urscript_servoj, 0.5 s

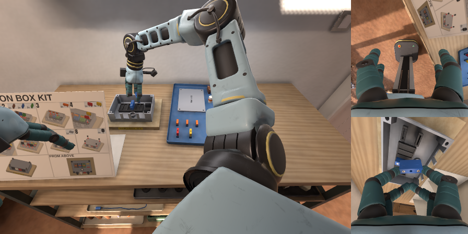R joints -42 127 16 77 -44 58 34, 540 -446 128, 20 16 -97, -76 65 -5, 36, tips 18 -23 130, 19 29 131, -19 5 124, -19 -5 124. L joints 114 6 -89 84 -67 96 -11, 409 -53 266, 0 0 -100, 0 -100 0, 112, tips 19 66 131, 19 -66 131, -19 -66 131, -19 66 131. Torso joints 691. Base. Head -59 45. Camera 96 -72 544, 36 -60 -71, -86 -51 0
servoj([-0.7281, 2.2159, 0.2788, 1.3453, -0.7604, 1.0063, 0.5944]) # right
rq_move(172) # right
set_thumb([0.018, -0.023, 0.130]) # right
set_index([0.019, 0.029, 0.131]) # right
set_middle([-0.019, 0.005, 0.124]) # right
set_ring([-0.019, -0.005, 0.124]) # right
servoj([1.9886, 0.1125, -1.5456, 1.4597, -1.1664, 1.6840, -0.1951]) # left
rq_move(0) # left
set_thumb([0.019, 0.066, 0.131]) # left
set_index([0.019, -0.066, 0.131]) # left
set_middle([-0.019, -0.066, 0.131]) # left
set_ring([-0.019, 0.066, 0.131]) # left
set_torso([0.691])
set_base([0.000, 0.000, 0.0000])
set_head([-1.0308, 0.7864])

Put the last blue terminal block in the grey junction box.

servoj([-0.9478, 2.3112, 0.3643, 1.1688, -0.5990, 0.8783, 0.8263]) # right
rq_move(205) # right
set_thumb([0.019, 0.010, 0.113]) # right
set_index([0.020, -0.023, 0.099]) # right
set_middle([-0.019, -0.020, 0.106]) # right
set_ring([-0.019, 0.020, 0.106]) # right
servoj([1.9890, 0.1127, -1.5447, 1.4612, -1.1651, 1.6841, -0.1933]) # left
set_base([0.000, 0.000, 0.0003])
